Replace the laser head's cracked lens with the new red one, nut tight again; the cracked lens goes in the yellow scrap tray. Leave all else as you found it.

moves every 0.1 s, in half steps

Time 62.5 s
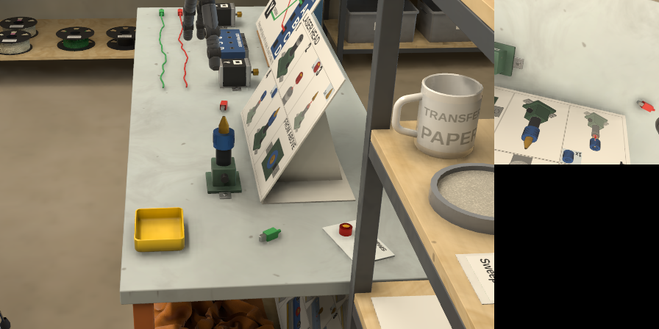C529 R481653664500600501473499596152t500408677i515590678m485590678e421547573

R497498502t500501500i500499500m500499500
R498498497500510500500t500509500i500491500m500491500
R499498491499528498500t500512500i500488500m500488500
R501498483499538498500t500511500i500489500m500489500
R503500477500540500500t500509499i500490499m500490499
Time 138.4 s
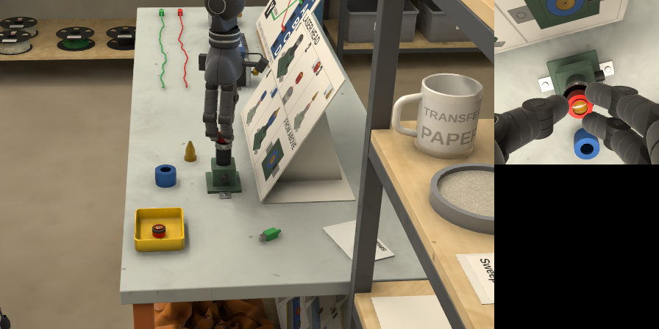C529 R492682620500600497478497402013t500481676i515517678m485516678e435559539

R497504502
R498504501
R498496501
hold
hold
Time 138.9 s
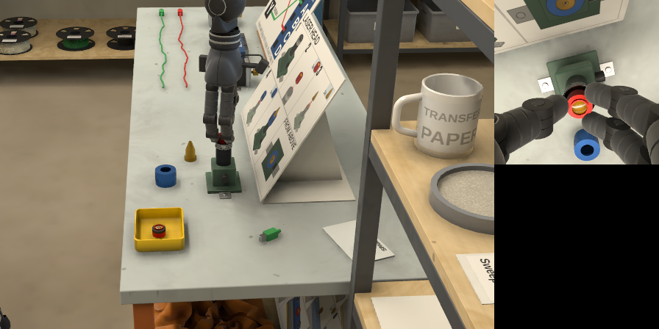C529 R492683620500600497478497402013t500481676i515517678m485516678e435559539

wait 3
Ri500493497m500496498
Rt500503499i500497499m500498499
Rt500499500i500501500m500501500
Rt500498500i500502500m500502500
Rt500497500i500503500m500503500
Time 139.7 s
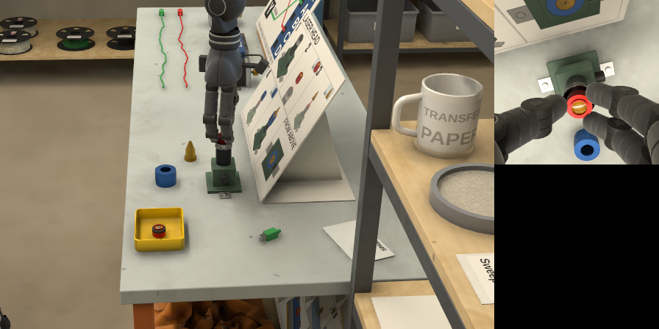C529 R492683620500600497478497402016t500479677i515518678m485518678e435559539

Rt500497500i500504500m500504500
Rt500493500i500508500m500508500
Rt500495500
Rt500496500
Ri500502500
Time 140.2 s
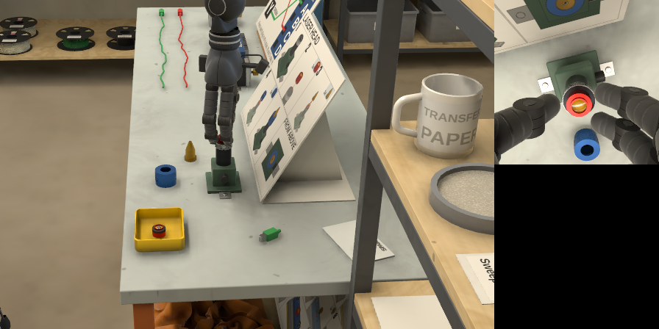C529 R492682620500600497478497402031t500473677i515526678m485526678e435559539

hold
hold
R497480502500498500500
R494462506500496500500
R484456519500492500500
R472464538500490500500
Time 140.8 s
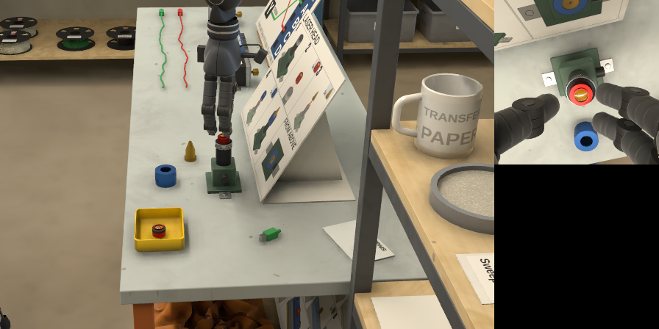C529 R490677622500600498482498402032t500472677i515527678m485526678e434557539

R456486559498488501500
R447510574498486501500e526496543
R446532580500486500500
R449546573500488500500
R457560556500488500500
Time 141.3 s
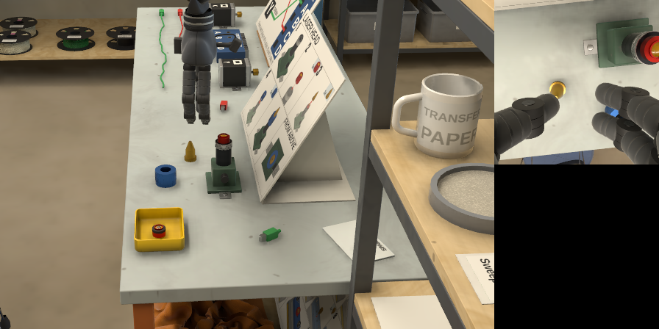C529 R478681641500600496494496400032t500472677i515527678m485526678e441557551

R467564541503488501500
R480554524503488501500
R490538511502488499500e509518511
R496518505502492499500e503508505
hold
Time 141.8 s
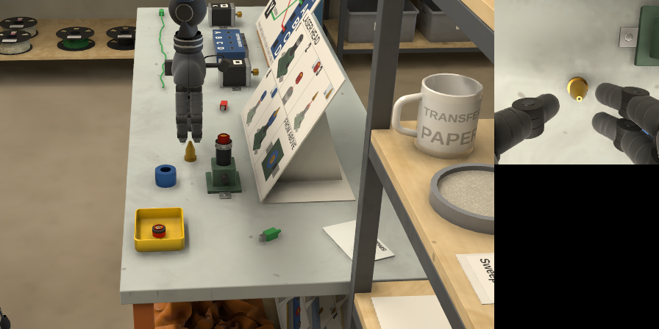C529 R473695647500600497504497400032t500472677i515527678m485526678e446563556

hold
hold
R498512504t500503500i500497500m500497500
R499528505t500503499i500498499m500498499
R499538505t500502500i500497500m500498500e511520514
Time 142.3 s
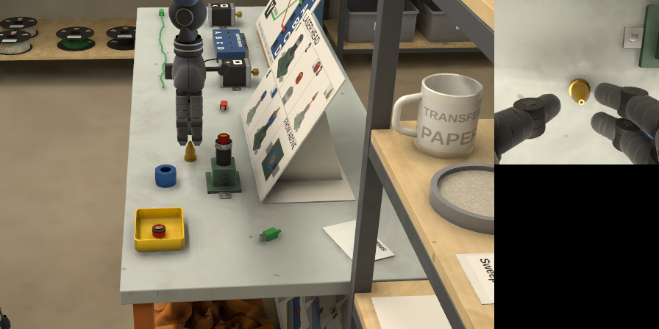C529 R473698647500600497504497400028t500474677i515525678m485525678e446565557

R498540504t500503500m500498500
R497532502t500500501m500499501
R496522500t500503500i500499500m500498500
R498506501t500499500m500500501
Rm500501500
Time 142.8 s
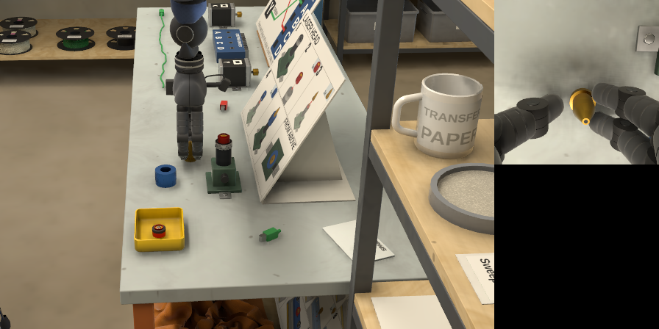C529 R473706647500600497504497400024t500476677i515523678m485523678e448569559

R497498502m500501500
hold
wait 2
Rt500505500i500495500m500495500
hold
Rt500505500m500495500
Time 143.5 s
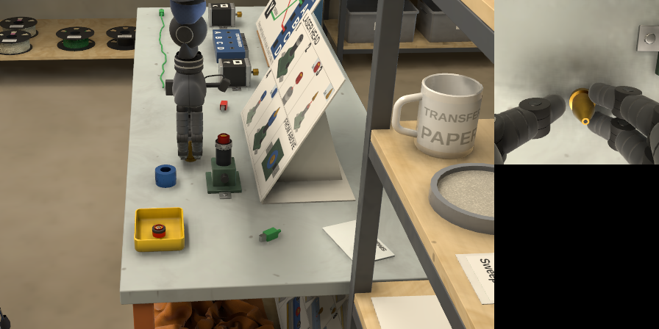C529 R473706648500600497504497400018t500479677i515520678m485520678e448569559

Rt500505500i500495500m500495500
Rt500505500i500495500m500495500
Rt500505500i500495500m500495500
Rt500501500i500499500m500498500
Rt500503499i500498499m500497499
Rt500507497i500495498m500494498
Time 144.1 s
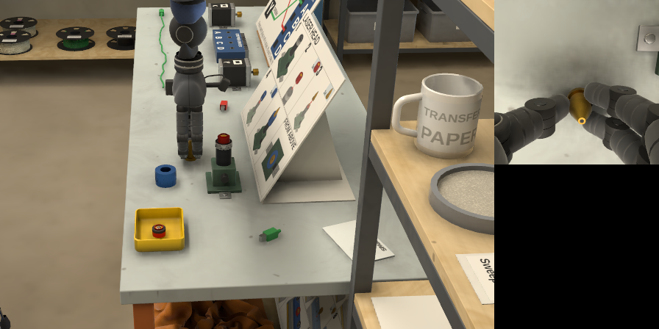C529 R473706648500600497504497400011t500483677i515516678m485516679e448569559

Rt500510496i500493497m500492497
R498492501
R497482499500498500500t500510496i500492497m500492497
R499464498500496500500
R503446493500492500500
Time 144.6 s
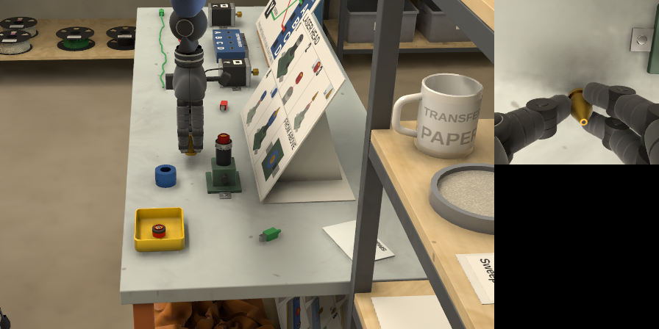C529 R474701647501600497507497400008t500484676i515515678m485515678e447567558

R508430483500490500500
R519418470498490501500e478456471
R528414457498488501500e473452467
R536418448498488501500
R539428441500490500500
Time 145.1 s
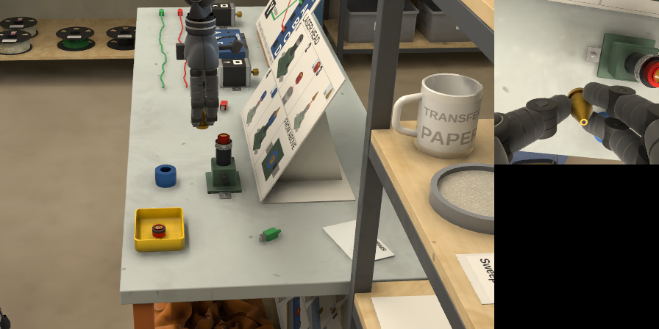C529 R481680636501600498518498402008t500484676i515515678m485515678e440555548

R543438436500490500500
R541456440497488499500
R534480449497488499500
R526502466497490499500e494502490
R512520481498490501500e502506499
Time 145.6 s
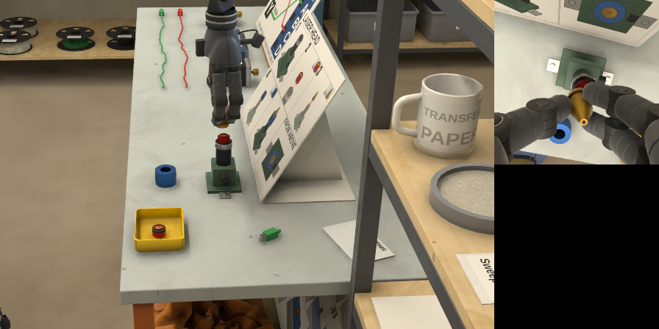C529 R491674622501600497528497404008t500484676i515515678m485516678e434552540

R503520493500492500500
R497508499499496498500
R496498500
hold
hold
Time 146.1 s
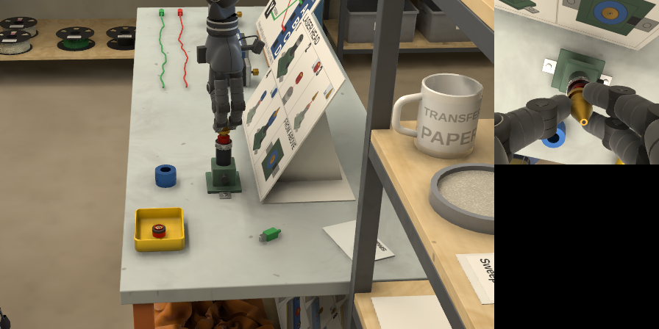C529 R491676621501600497531497405008t500484676i515515678m485516678e434553539

R497498499
R498502497
R498504497
R497506499
R497508502i500493498m500491497
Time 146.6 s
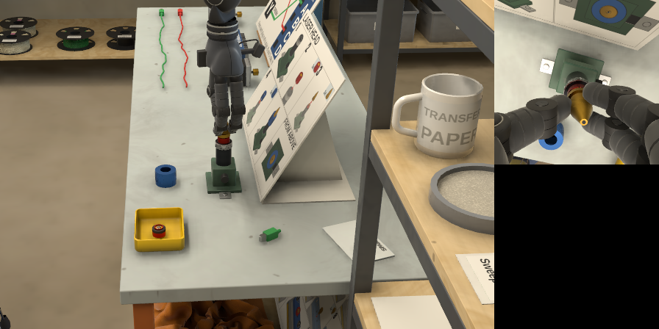C529 R491678620501600497530497405008t500484676i515515678m485515678e434554539

R498508504
R498506504
R497496502
hold
hold
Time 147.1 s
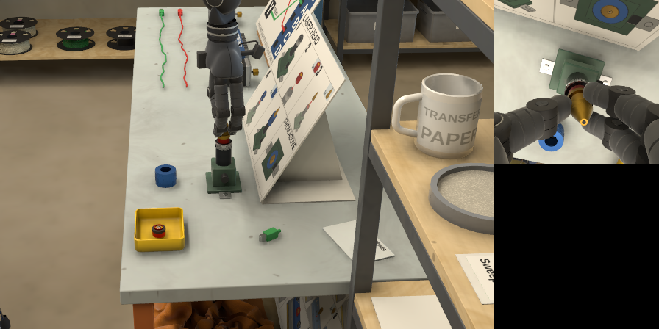C529 R491679620501600497531497405008t500485676i515515678m485515679e434554539

hold
hold
hold
hold
Rt500505499i500496499m500495498
Rt500501500i500499500m500499500
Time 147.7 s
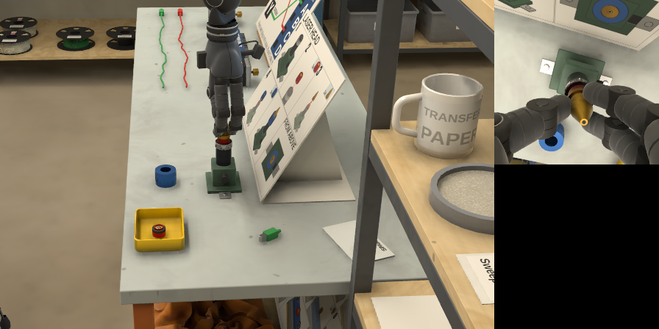C529 R491679620501600497531497405008t500485676i515515678m485515679e434554539

Rt500499500i500501500m500501500
Rt500498500i500503500m500503500
Rt500496500i500504500m500504500
Rt500493500i500508500m500508500
Rt500492500i500508500m500508500
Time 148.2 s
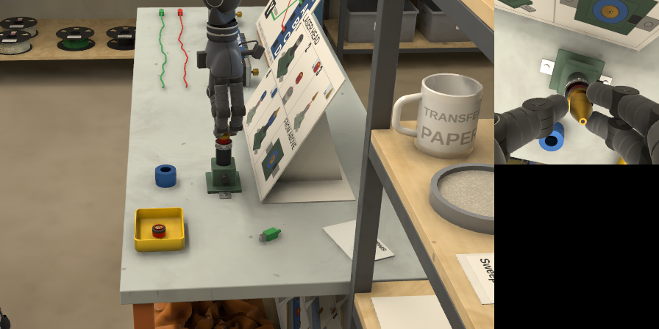C529 R491679620501600497531497405017t500480677i515520678m485520679e434554539

Ri500505500m500505500
Rm500502499
hold
hold
hold
R498476501t500493500i500507500m500507500
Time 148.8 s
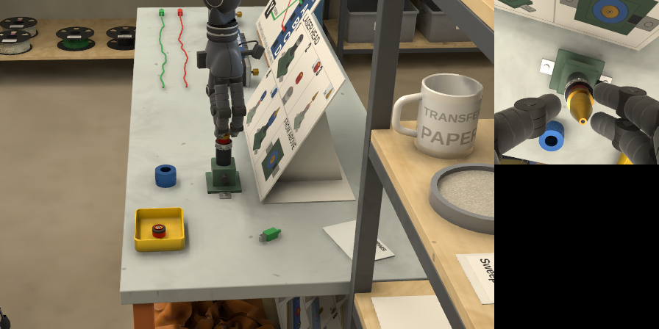C529 R491678620501600497531497405028t500474677i515525678m485525678e434554539

R497456502t500490500i500510500m500510500
R489442502500496500500
R479442501500490500500
R459460502500486500500
R436490499498484501500e482494478
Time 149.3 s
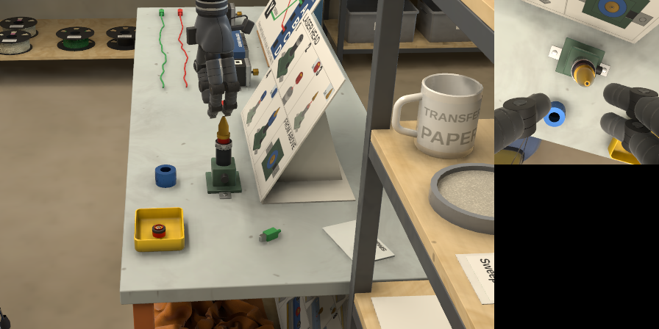C529 R485666620502600498538497408048t500464677i515534678m485535678e430550535

R422524498498484501500
R416550500501484502500
R421572501501484502500
R434582500501484502500e501542486
R452588501501484502500e507540496
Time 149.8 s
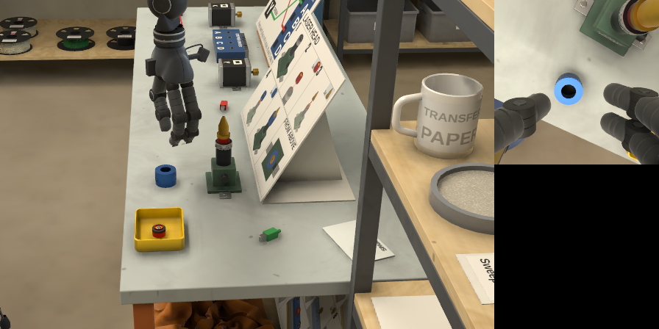C529 R465684620501600498552497415048t500464677i515534678m485535678e428556530

R466582502500484500500
R480564503502484499500
R491540501502484499500
R494518501
hold
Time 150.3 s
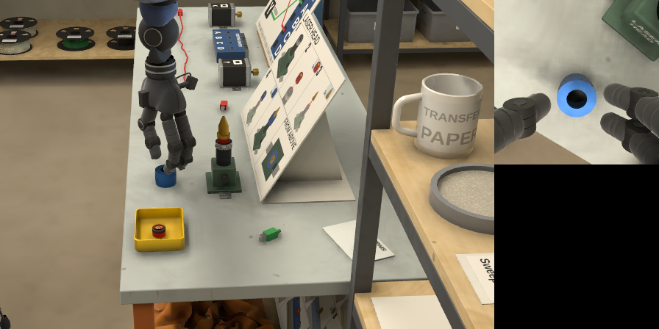C529 R462698620502600498562497421048t500464677i515534678m485535678e430564531

R497498502
hold
hold
R498496501
R497502502
R496514505e503520501
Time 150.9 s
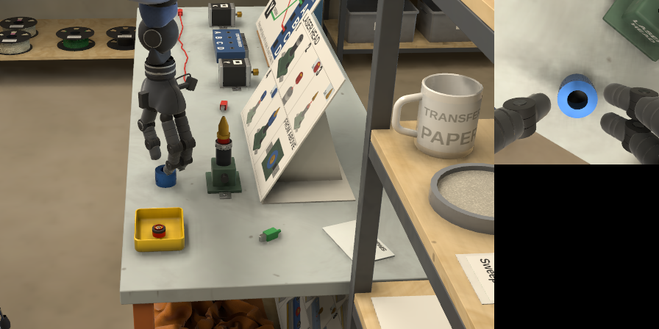C529 R462699620502600498562498421048t500464677i515534678m485535678e430564531

R494524506500498500500e503538498
R496530505e502542492
R497528502500500500500
R497522502
R497512502
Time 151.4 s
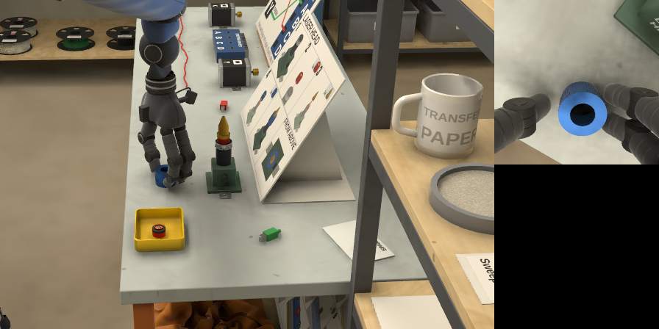C529 R461706621501600498562498422048t500464677i515534678m485535678e432571531

hold
hold
hold
hold
Rt500505500i500494500m500495500
hold
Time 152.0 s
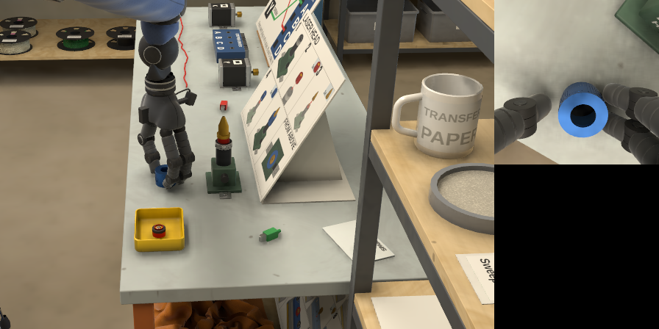C529 R461707621501600498562498422044t500466677i515532678m485533678e432572531

Rt500505500m500495500
Rt500505500i500494500m500495500
Rt500505500i500494500m500495500
Rt500501500i500494500m500495500
Rt500505498i500496498m500497499
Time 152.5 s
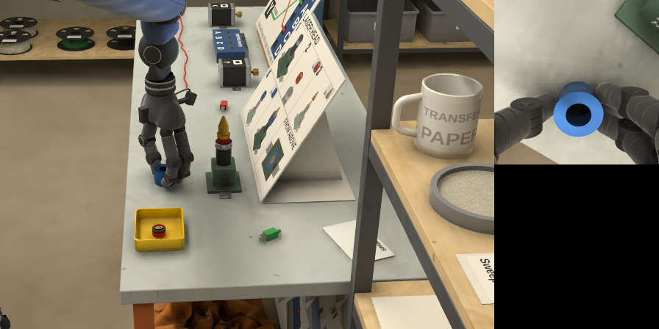C529 R461707621501600498562498422035t500470677i515527679m485528678e432572531

Rt500510496i500493497m500494498
Rt500516495i500490496m500491497
hold
R498490501i500489497
R498480501m500490497
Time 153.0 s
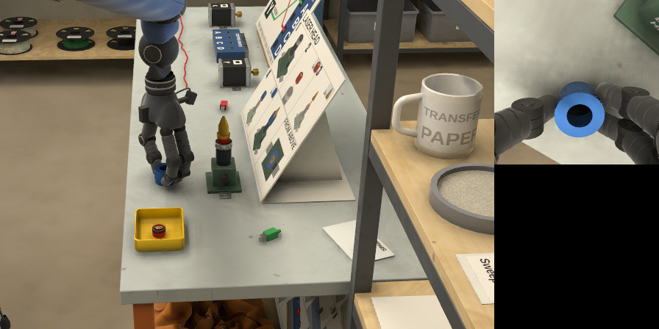C529 R461706621501600498562498422033t500472676i515527678m485528678e432572531

R501464502500498500500
R505446501500496500500
R517428501500494500500
R533414501500494500500e491460501
R548410501498494501500e494454501
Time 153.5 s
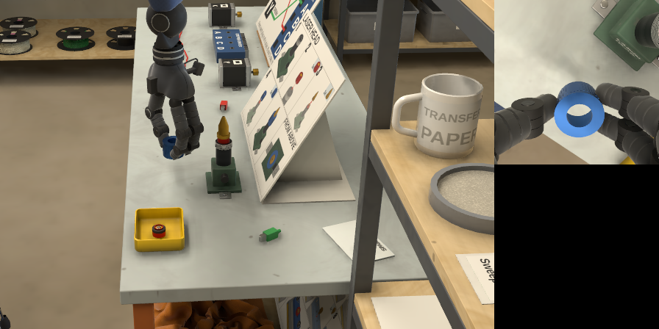C529 R467688621502600499566498425032t500472676i515527678m485527678e429564529

R555410502498494501500e498460508
R562414502498494501500e502460515
R566420500498494501500
R564432501500494500500e506462522
R558450502499494498500e509452530
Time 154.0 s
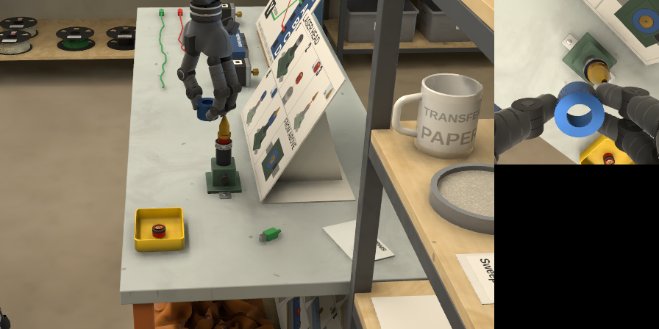C529 R485668621501600499570499429032t500472676i515527678m485527678e429552533

R546474502499494498500e510466529
R527496502499492498500
R512508500
hold
R498498501
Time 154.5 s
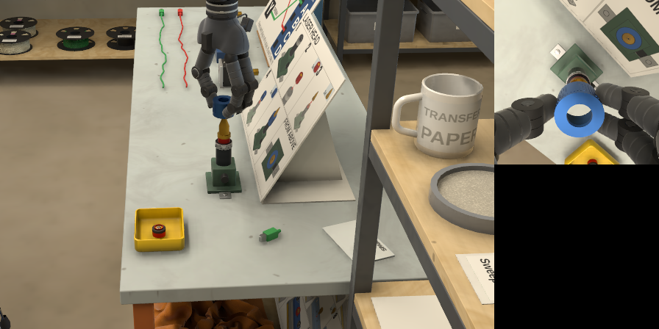C529 R491667620502600499573498432032t500472676i515527678m485527678e431548537

hold
hold
hold
R497512499
R496528498
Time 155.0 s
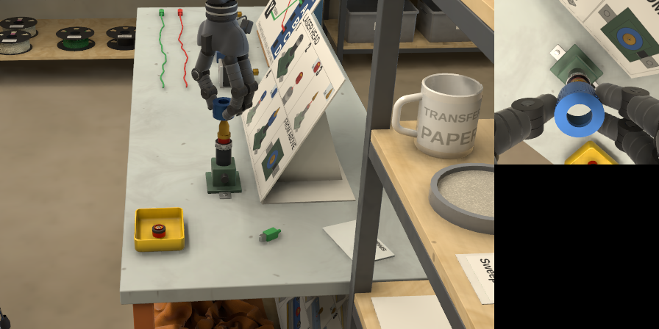C529 R491669620502600499573498432032t500472676i515527678m485527678e431549537

R496538498
R497540499
R497536502
R498526504
R497518502
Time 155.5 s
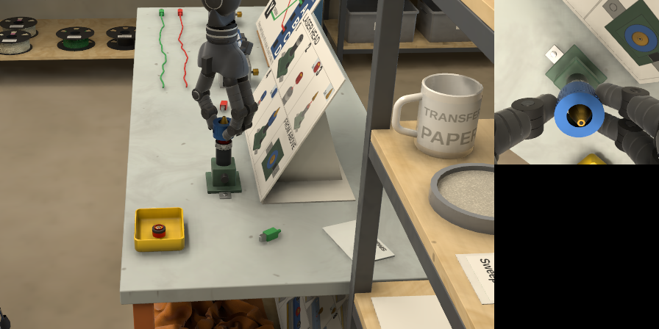C529 R491680620502600499573498432032t500472676i515527678m485527678e433554538

R497514502
R497512502
R497510502
R498506501
hold
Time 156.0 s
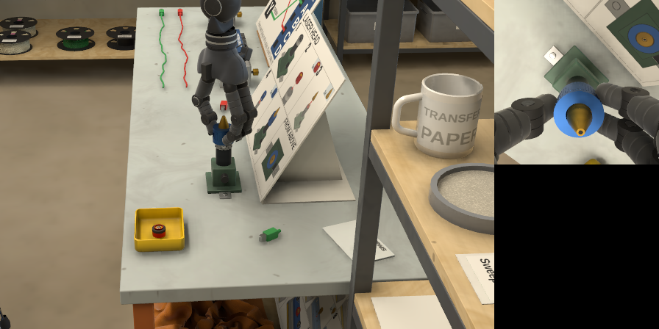C529 R491683620502600499573498432032t500472676i515527678m485527678e434556538

hold
hold
R497496502500540500500e503502505
R498498501500580500500
R499498503500594500500
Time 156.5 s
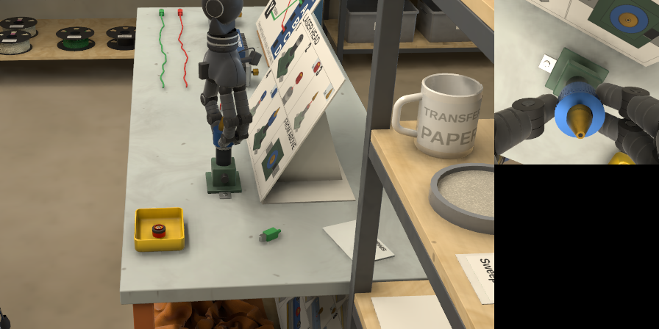C529 R492683620501600499541498409032t500473676i515527678m485528678e434557538

R498498501500594500500
R498498501500594500500i500488497m500488497e504518500
R498498501500594500500
R498498501500594500500
R497498499500594500500e501516497
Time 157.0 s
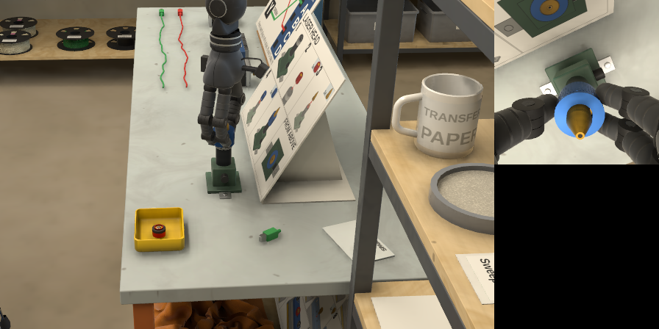C529 R492683620499600499454498411032t500472676i515527678m485527678e435562537

R497498499500594500500
R497498499502594499500
R497498499502594499500
R497498499500596500500e500516496
R497498499500596500500
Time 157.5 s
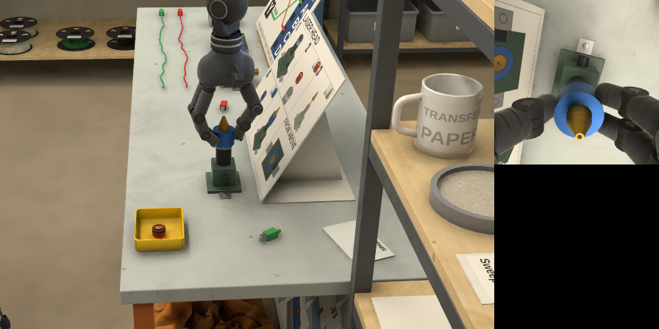C529 R492683619499600500401499483032t500472676i515526678m485527678e434566535

R496498500500594500500
R496498500500594500500e499518494
R496498500500594500500
R496498500499594498500e498516492
R496498500499594498500
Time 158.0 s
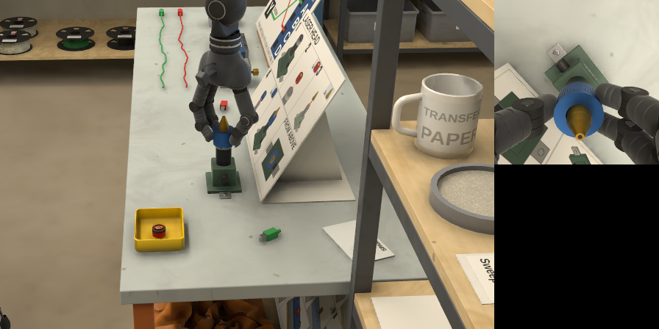C529 R492683619500600500426500567032t500472676i515526678m485527678e433570533

R496498500500594500500e498510497
R496498500502594499500
R494498501500594500500
R494498501500594500500
R495498503500594500500e501512497
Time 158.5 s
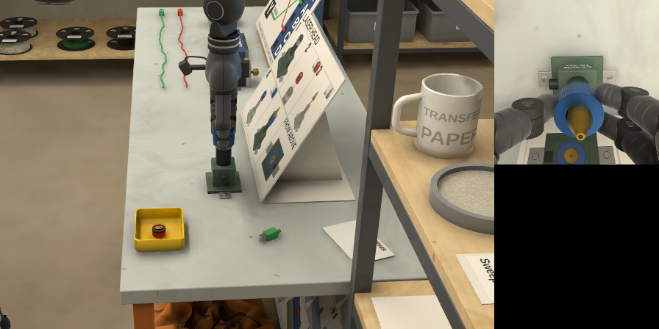C529 R492683619500600501499499600032t500472676i515526678m485527678e433573532

R495498503500594500500
R495498503500594500500
R495498503500594500500e500512500
R495498503500594500500
R497498502500594500500
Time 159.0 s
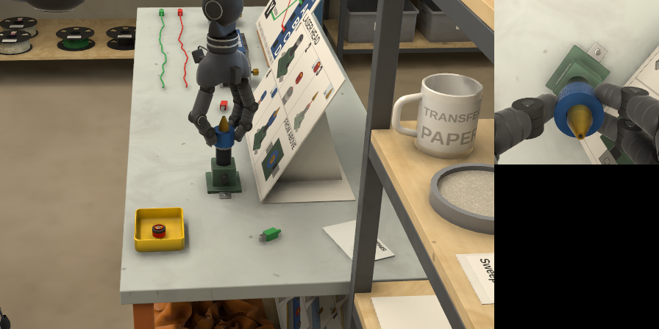C529 R491683619500600501584499555032t500472676i515526678m485527678e433576532

R497498502500594500500e503510505
R498498504500594500500
R498498504500582500500
R497498502500546500500
hold
